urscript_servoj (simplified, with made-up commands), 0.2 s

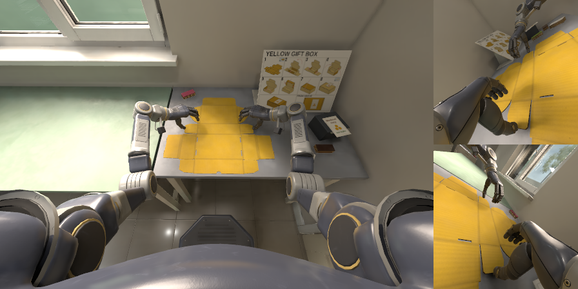R joints 21 38 -13 54 65 -75 -80, 607 -157 39, 17 32 -93, 44 82 37, 67, tips 14 3 124, 21 85 126, 4 86 125, -12 86 122, -26 81 111. L joints 12 37 -1 54 58 -76 -80, 610 132 39, 17 -33 -93, -43 82 -37, 67, tips 13 -4 124, 21 -85 126, 4 -86 125, -12 -86 122, -26 -84 111. Torso joints 578. Base. Head 0 58. Camera 104 0 645, 53 0 -85, 0 -100 0
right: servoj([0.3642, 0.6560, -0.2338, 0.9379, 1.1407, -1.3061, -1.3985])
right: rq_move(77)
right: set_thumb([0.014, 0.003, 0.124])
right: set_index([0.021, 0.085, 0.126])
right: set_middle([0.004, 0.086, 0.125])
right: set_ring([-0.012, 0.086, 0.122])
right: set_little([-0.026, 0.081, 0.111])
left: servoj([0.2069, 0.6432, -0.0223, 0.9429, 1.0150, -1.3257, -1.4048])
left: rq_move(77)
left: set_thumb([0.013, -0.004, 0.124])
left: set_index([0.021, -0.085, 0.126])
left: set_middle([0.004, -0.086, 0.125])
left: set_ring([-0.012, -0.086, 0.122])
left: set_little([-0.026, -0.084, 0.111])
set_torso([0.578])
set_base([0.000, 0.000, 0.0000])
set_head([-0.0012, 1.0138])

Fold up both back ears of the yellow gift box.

right: servoj([0.3594, 0.6598, -0.2352, 0.9828, 1.1337, -1.3215, -1.3485])
right: rq_move(117)
right: set_thumb([0.018, 0.011, 0.125])
right: set_middle([0.004, 0.085, 0.125])
right: set_little([-0.028, 0.088, 0.110])
left: servoj([0.1997, 0.6439, -0.0251, 0.9916, 1.0099, -1.3441, -1.3563])
left: rq_move(118)
left: set_thumb([0.017, -0.012, 0.124])
left: set_little([-0.027, -0.088, 0.110])
set_base([0.000, 0.000, -0.0001])
